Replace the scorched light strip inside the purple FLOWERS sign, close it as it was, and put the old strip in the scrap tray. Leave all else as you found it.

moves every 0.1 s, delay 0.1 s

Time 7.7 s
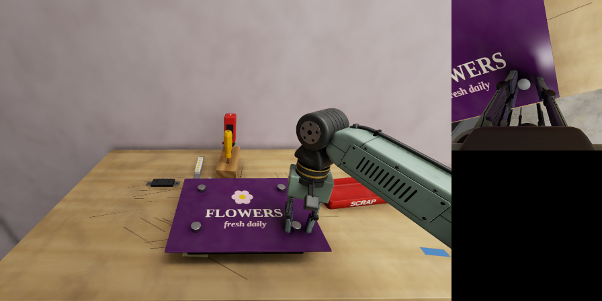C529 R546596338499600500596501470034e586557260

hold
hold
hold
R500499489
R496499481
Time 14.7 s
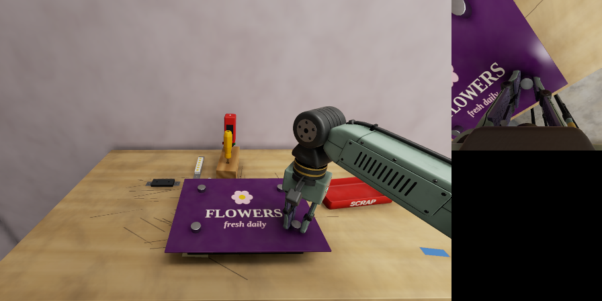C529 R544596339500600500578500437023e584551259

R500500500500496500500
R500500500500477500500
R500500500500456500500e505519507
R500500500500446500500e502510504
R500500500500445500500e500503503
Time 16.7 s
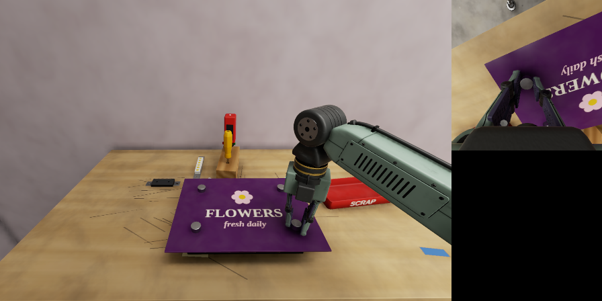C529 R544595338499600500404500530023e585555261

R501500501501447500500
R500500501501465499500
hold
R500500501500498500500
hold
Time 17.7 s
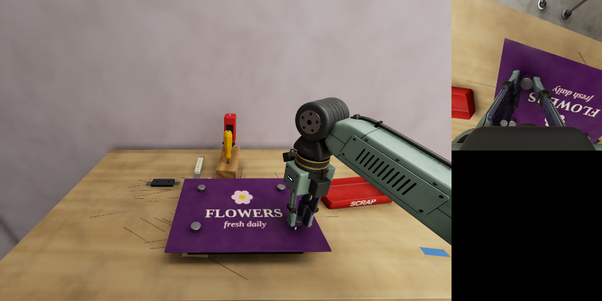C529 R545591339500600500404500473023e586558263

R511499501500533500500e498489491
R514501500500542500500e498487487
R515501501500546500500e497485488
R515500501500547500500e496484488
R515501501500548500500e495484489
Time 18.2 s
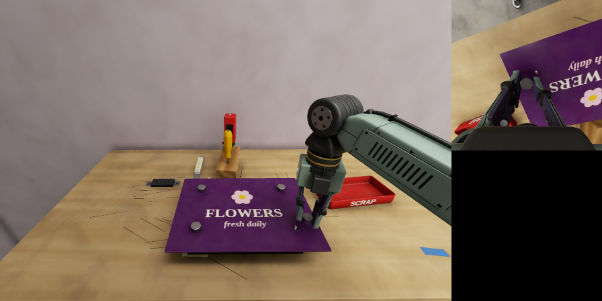C529 R551590339500600500408500539023e584551258

R515501500500548500500e496488491
R515500500500547499500e501500495
R515501501500547499500e501500495
R516501501500549500500e501501497
R515501500500548500500e501501497
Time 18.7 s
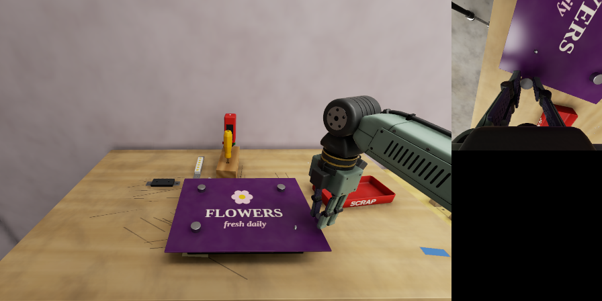C529 R559591339500600500471500596023e583547254

R515501500500548500500e499497496
R515501501500548500500e501502498
R515500501500548500500e501503498
R515501501500548500500e500499497
R516501501500548499500e501502499
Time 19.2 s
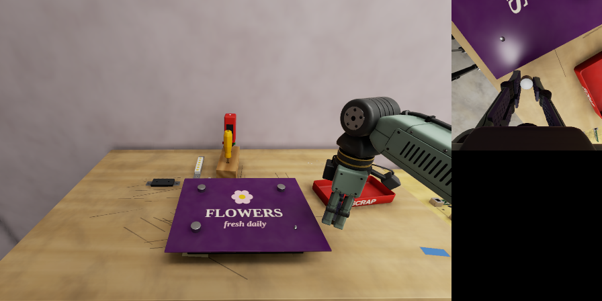C529 R567591339500600500555500583023e584548252

R515501500500546499500
R512505500500538500500
R508509500500528500500
R505521500500517500500e502504497
R502532500500507500500e504510497
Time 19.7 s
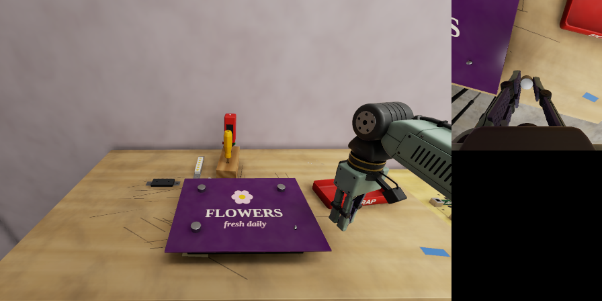C529 R573594340500600500596500530023e584548251

R501538500500503500500e506515498
R500536500e506516499
R500527500e504511499
R499516500500499500517
R500508500
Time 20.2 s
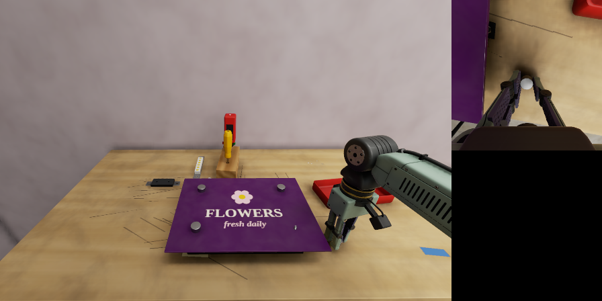C529 R574611340500600500597500525023e586554250

hold
R500500500
hold
hold
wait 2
R500489500
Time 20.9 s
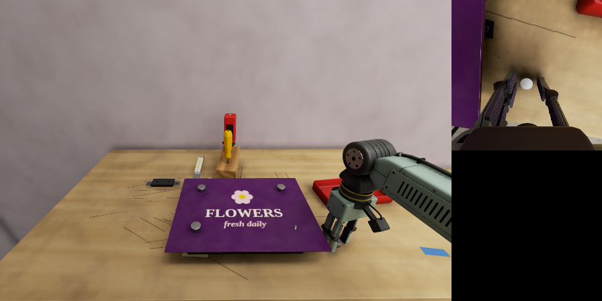C529 R574612340500600500597500526040e586555250

R500476500
R500463500e494483500
R500457500500501500500e492479501
R498460502500504500500
R496469505500508500500e496493509
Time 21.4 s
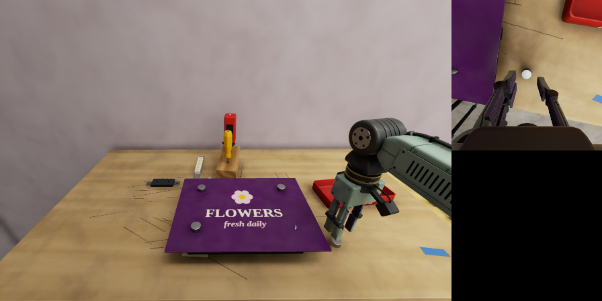C529 R574599340500600500597500526040e584549251

R492484510500518500500e499501514
R488493515500529500500e497497517
R484499520500537500500e496499522
R482500522500542500500e495500525
R480501523500545500500e492494524
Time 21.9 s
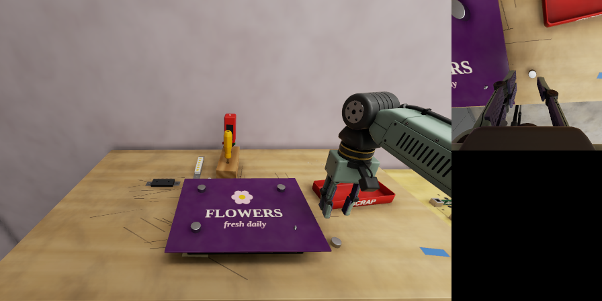C529 R569590346500600500599500486040e582547258

R480500524500546500500e492495525
R480499524500546500500e492499526
R480501524500546500500
R480501524500547500500e490500525
R480499523501546500500e490500525
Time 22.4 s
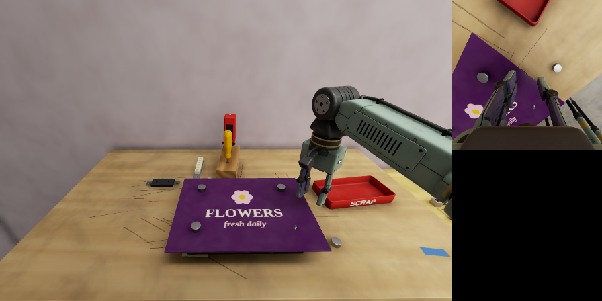C529 R558590359500600499556500417040e578545272

R480500524501546500500e488498524
R480500524500546499500e488502526
R481500522500543500500e489504525
R483501520500539500500e488500520
R488505514501529500500e491498512
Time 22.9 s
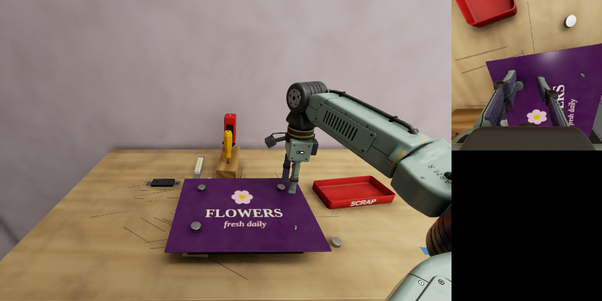C529 R548590371500600499477499403040e572546286

R492509509501518500500e495499507
R497514504500509500500e500504503
R499516502500503500460e503506501
R500512500
R500504500
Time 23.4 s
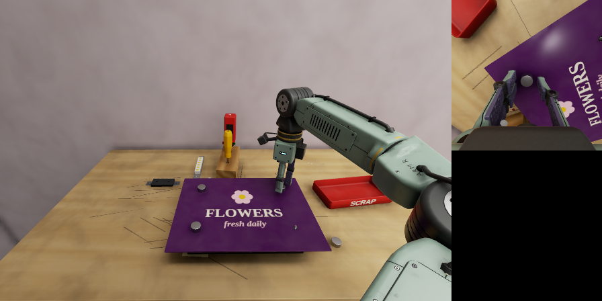C529 R544595376500600499449500414040e570547290

hold
hold
hold
hold
hold
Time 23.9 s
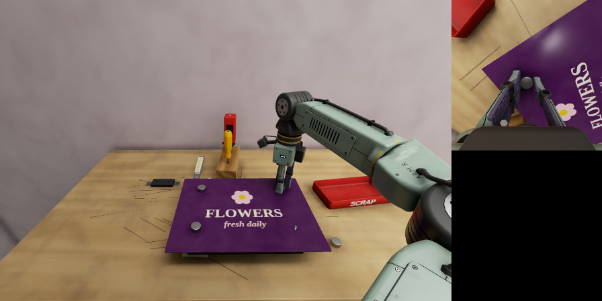C529 R544597376500600499449500414023e570547290

hold
hold
R500500500501477500500
R500500500501454500500e504510501
R500500501500443500500
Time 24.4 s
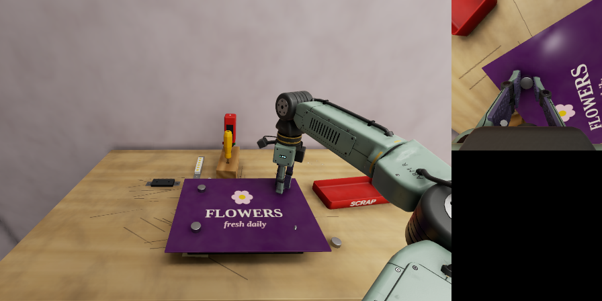C529 R544597375500600500458500409023e570548290

R500500501500443500500e502510504
R500500501500444500500
R500500501500443501500
R500500501500443501500e502510503
R500500501500448500510
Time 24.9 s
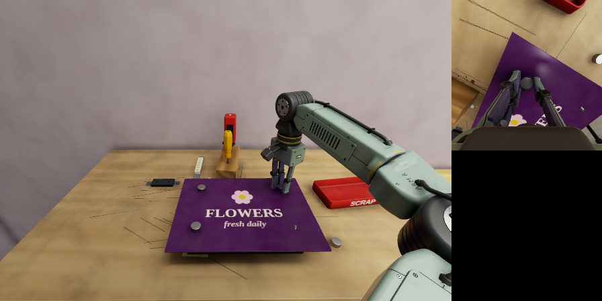C529 R544596375500600500558500418023e572554292

R500500501500466500500
hold
R500500500500498500500
R500499499
R504500498
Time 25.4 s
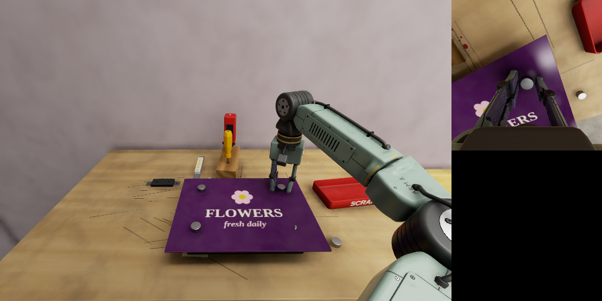C529 R544596376500600500590500456033e572557293

R507500497
R505500497
R503500498
hold
hold
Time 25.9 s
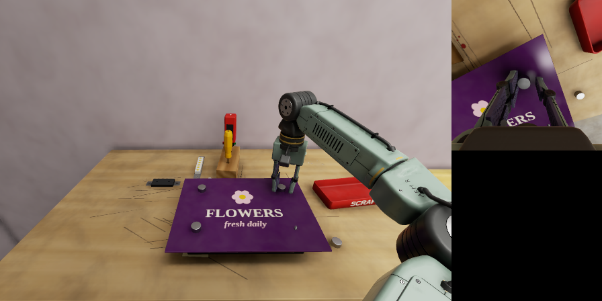C529 R546596375500600500590500457034e573557291

R497500489
R492500481e507497487
R488500487e502496494
R487499501e495497506
R494500514e491499514
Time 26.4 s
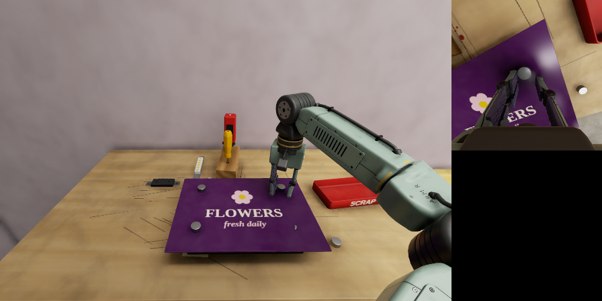C529 R543596371500600501590500456033e575556288

R505500521e490500515
R511500525e489501516
R510500525e489502515
R512500514e496502506
R513500499e505501494
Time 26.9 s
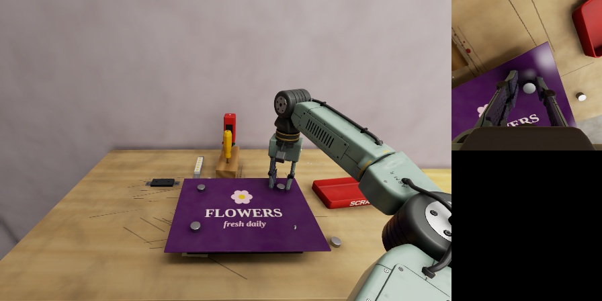C529 R545596380500600499590499456033e570556296

R507500485e511500485
R496500479e512499482
R491500474
R490500476
R487500487
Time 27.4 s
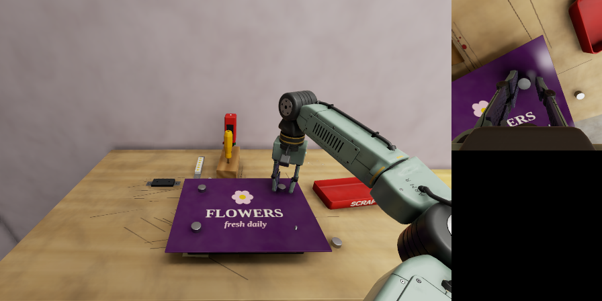C529 R545596374500600501590500456034e574556290

R487500501
R494500513
R504500521
R510500525e488499516
R509500525e489499514
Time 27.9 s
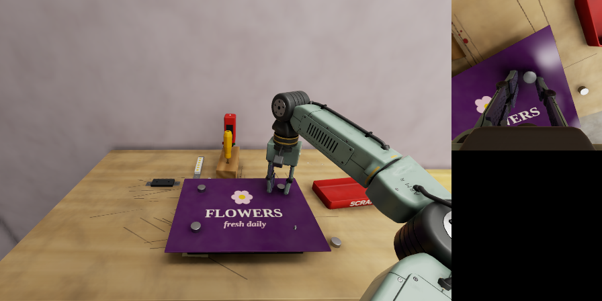C529 R542596375501600499590499456034e572557293

R512500514e496500505
R514500499
R508500485
R495499479
R491500474
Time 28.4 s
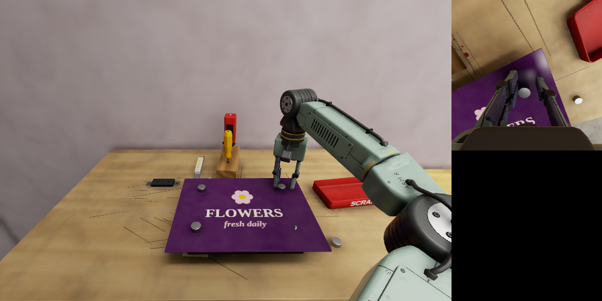C529 R547596379500600500590500456034e571556294

R490500475
R488500487e502496494
R487500501
R493500514
R503500521
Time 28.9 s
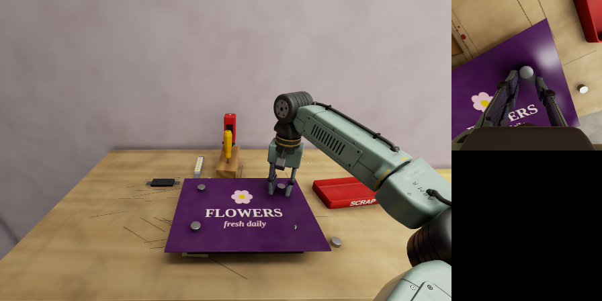C529 R541596371500600501590500456033e574555289

R511500525
R510500525
R511500513
R513500498
R508499485e511497484
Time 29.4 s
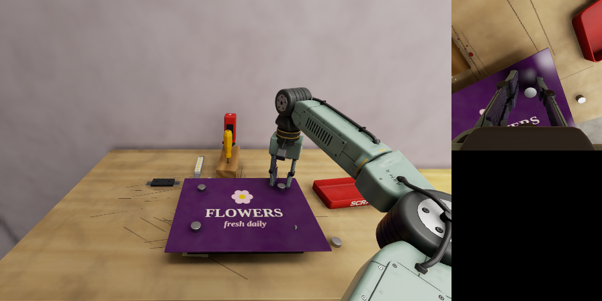C529 R546596381500600499590500456033e569557297

R496500479e512496481
R492500475e511497482
R490500476e509499485
R488499487e502498495
R486500500
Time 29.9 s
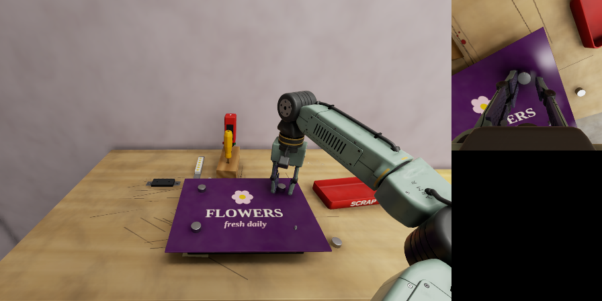C529 R544596372500600501590500456034e575556288

R493500514
R504500522
R511500525
R510500524
R512500513
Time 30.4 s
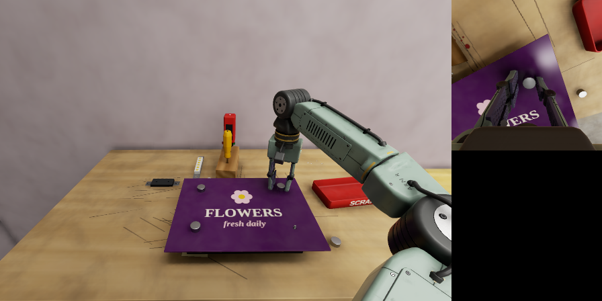C529 R543595377500600499590499456034e570556295

R513500499e504498494
R507500486
R497499480
R496500484
hold
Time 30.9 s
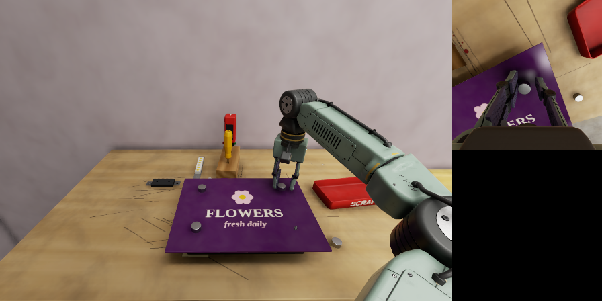C529 R546596376500600501590500456034e573556292

hold
hold
R499500501
R495500502500500500478
R495500503500500500500
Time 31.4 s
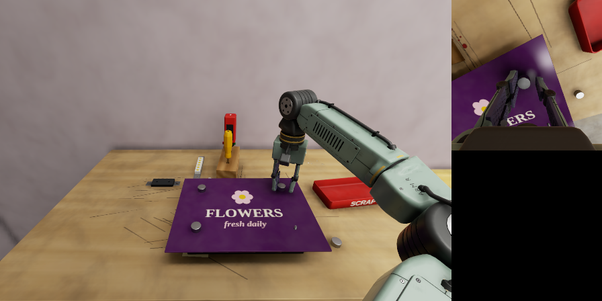C529 R545596375500600500590500456033e573556291

hold
hold
hold
hold
hold
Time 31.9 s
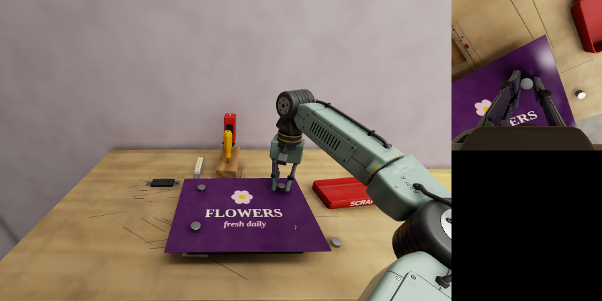C529 R544596376500600500590500456023e572556292

hold
R500499500500496500500
R500499500500477500500e500501501
R499499500500457500500
R499499500500447500500e500506503
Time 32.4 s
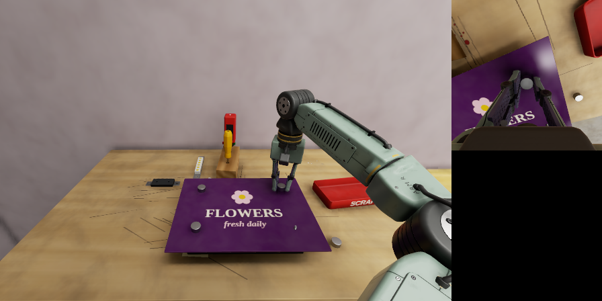C529 R544596376500600500595500469023e572557292

R499499500500444500500e499498500
R500499500500444500500e499494498
R500498500500445500500
R500498500500444500500e501505500
R500498500501445500500e500497499
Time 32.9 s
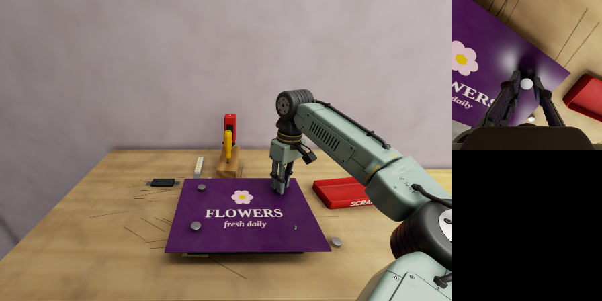C529 R544596376500600500577500563023e572558293

R500498500501444500500e499493498
R500498500500443500500
R500498500500444500500e500504502
R500498500501443500500e500497499
R500497500501445500500e499493499
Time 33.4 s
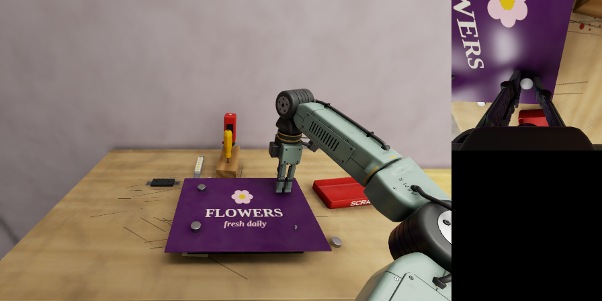C529 R544595375500600499486501599023e572558293

R500497501500444500500e499498500
R500498500500444500500
R501500500500444500500e501508503
R500500500500443501500
R500500500500448501500e501506501
